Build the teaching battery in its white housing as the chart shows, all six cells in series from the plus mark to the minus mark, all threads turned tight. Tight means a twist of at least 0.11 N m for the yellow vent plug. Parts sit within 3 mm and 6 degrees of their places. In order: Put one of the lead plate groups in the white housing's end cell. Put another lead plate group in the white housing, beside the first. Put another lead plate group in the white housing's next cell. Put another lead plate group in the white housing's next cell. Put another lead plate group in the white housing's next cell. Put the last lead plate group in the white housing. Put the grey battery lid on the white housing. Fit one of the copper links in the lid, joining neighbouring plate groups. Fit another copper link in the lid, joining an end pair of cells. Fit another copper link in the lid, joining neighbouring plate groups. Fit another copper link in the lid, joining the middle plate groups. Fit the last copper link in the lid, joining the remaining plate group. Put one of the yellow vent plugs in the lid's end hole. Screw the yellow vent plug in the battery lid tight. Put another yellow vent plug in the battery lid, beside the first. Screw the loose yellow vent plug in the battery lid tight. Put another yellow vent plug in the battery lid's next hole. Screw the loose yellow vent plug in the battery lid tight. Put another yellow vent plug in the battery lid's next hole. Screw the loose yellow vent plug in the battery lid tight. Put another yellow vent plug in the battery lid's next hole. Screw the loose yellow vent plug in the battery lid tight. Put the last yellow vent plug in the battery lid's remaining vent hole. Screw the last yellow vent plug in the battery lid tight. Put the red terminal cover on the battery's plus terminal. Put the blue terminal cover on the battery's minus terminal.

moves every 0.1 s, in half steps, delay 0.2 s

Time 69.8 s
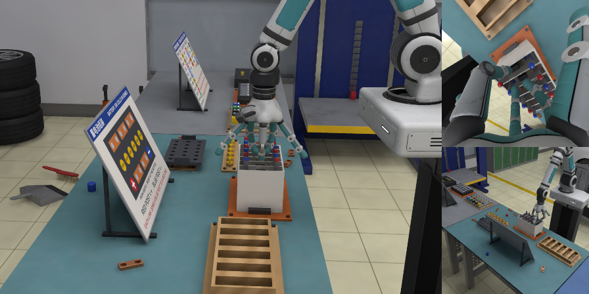C520 R528625591500600500504500600031t500476646i611464631m513519646r486519647l393465634e585477587

hold
R500496504500502500500t500498500m502502500r499502500
R491486524500512500500t500495500m504505500r497504500l499500499
R478476549500524500500t500491500m505507500r495507500
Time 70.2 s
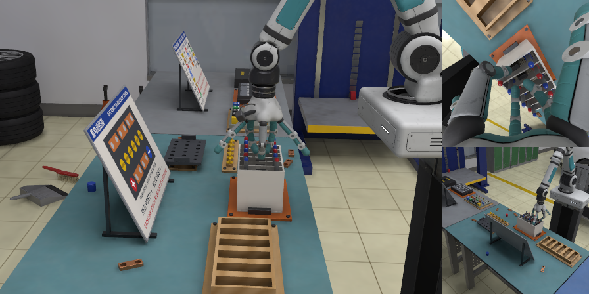C520 R528625592500600500504500600032t500476646i612463629m514519646r486519647l388463629e585477587

R468466573500534500500t500490500m506509500r494509500
R461460589500540500500t500489500m507509500r493509500
R457454597500544500500t500489500m507509500r493510500
R455452599500546500500t500489500m507509500r493510500
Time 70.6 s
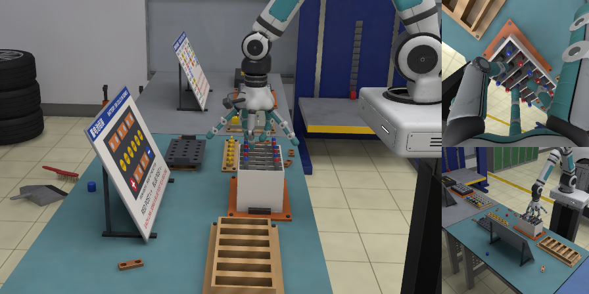C520 R521618606500600500528500596054t500464646i612463629m520528646r480528647l387463629e585477592

R455452599502548500500t500489500m507510500r493510500
R455454599502546500500t500489500m507510500r493509500
R455454599502546500500t500489500m507510500r493509500
R455452599502546500500t500489500m507509500r493509500
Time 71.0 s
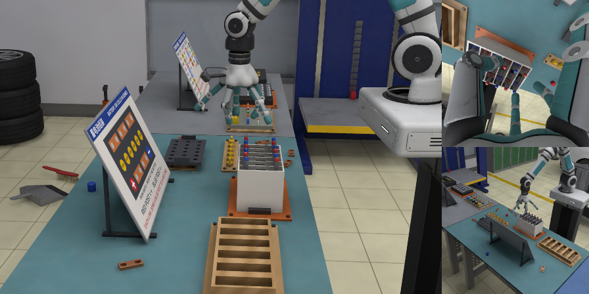C520 R511608627500600500560500580083t500450646i612463629m529540646r471540647l387463629e583479599

R455452599500546500500t500489500m507509500r493509500
R455454599500546502500t500489500m507509500r493510500
R457454597502546500500t500490500m507509500r493510500
R457452597502546500500t500490500m507510500r493509500
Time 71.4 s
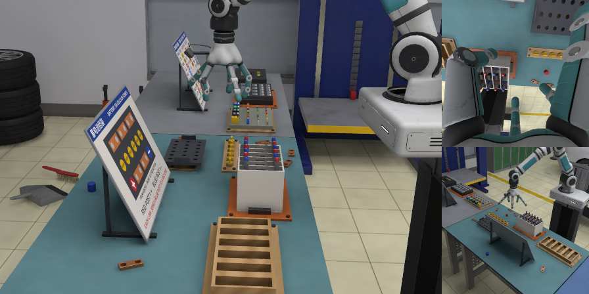C520 R501598649500600499584500554111t500436647i612463629m537551647r463551647l387463629e578484607

R455452597502546500500t500489500m507510500r493509500
R455454599502546500500t500488500m506509500r493509500
R455458599502546502500t500491500m504506500
R455470593502544502500
